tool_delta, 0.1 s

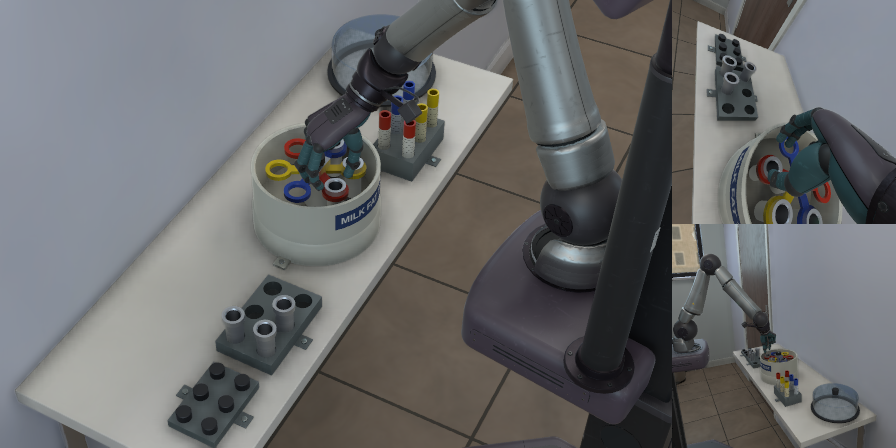R -10 1200 1313, -2 100 0, -92 -2 -40, 40, tips 15 19 124, 24 73 125, 7 74 125, -10 43 57, -22 41 52. Base. Camera 1365, 0 71 71, 100 0 0

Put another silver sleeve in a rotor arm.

R543542498501500499503t500499500i500502500m500502500r500498504l501498504
